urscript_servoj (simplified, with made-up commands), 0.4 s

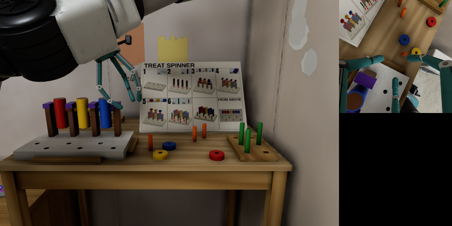R joints 134 50 -115 125 -78 102 64, 382 -254 155, 4 -39 -92, -100 -7 -1, 57, tips 0 -35 199, 30 17 200, -31 17 200. Torso joints 280. Camera -298 -439 287, 97 9 -24, 9 -100 -1
servoj([2.3469, 0.8648, -2.0146, 2.1807, -1.3557, 1.7794, 1.1169])
rq_move(171)
set_thumb([0.000, -0.035, 0.199])
set_index([0.030, 0.017, 0.200])
set_middle([-0.031, 0.017, 0.200])
set_torso([0.280])

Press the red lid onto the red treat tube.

servoj([2.4091, 1.3405, -2.0767, 2.2440, -1.5075, 1.8273, 0.8005])
rq_move(172)
